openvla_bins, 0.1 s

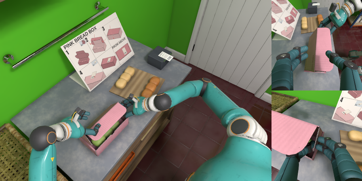R -63 88 938, -74 18 65, 26 -82 51, 1, tips 0 -11 146, 12 10 147, -12 4 146. L -178 122 775, 38 -7 92, 78 55 -29, 48, tips 0 33 146, 12 -31 147, -12 -32 147. Base. Camera 916, 0 -61 -79

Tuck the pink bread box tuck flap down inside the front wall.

128 128 128 128 128 128 0 128 128 128 128 128 128 128 128 128 133 123 134 128 128 128 97 128 128 128 128 128 128 128 128 128 128 128 128
